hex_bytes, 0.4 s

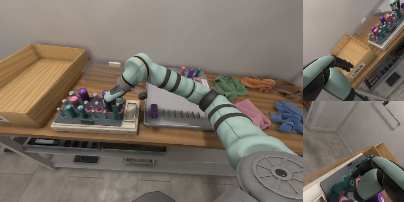R -111 384 297, 0 100 0, -97 0 -25, 11, tips 12 22 104, 13 54 105, 6 38 53. L -538 205 25, 0 100 0, -6 0 -100, 81, tips 13 10 103, 18 -89 104, 3 -90 105. Base. Head -27 37. Camera 1299, 7 73 68, 100 -9 0

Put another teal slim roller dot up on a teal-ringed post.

809800810800800800FFF800800800800800800800800800800800800800800800000800800800800800800800800800800800800800800
